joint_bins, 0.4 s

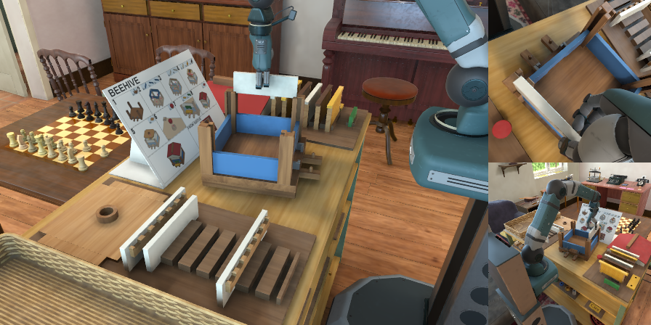R joints 3 30 86 64 -107, 592 -63 234, 14 -58 -80, -19 77 -60, 2, tips 18 53 119, 23 68 96, 5 71 101. Torso joints 634. Base. Camera 192 964 611, 35 -77 -53, -91 -42 0

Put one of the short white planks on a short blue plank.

128 137 137 110 128 0 128 128 128 128 128 128 128 128 128 128 128 128 128
